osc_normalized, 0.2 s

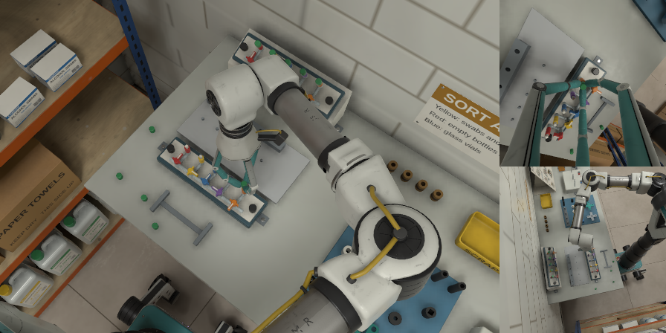R 474 -57 78, -12 -15 -98, -99 0 12, 8, tips 0 -10 198, 10 6 199, -8 5 199. Base. Camera 191 -249 1006, 32 20 -92, 54 -84 0

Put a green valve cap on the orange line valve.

[-0.005, -0.008, -0.006, 0.003, 0.008, -0.002, 1.00, 0.000, 0.000, 0.000, 0.000, 0.000, 0.000, 0.000, 0.000, 0.000, 0.000, 0.000, 0.000]
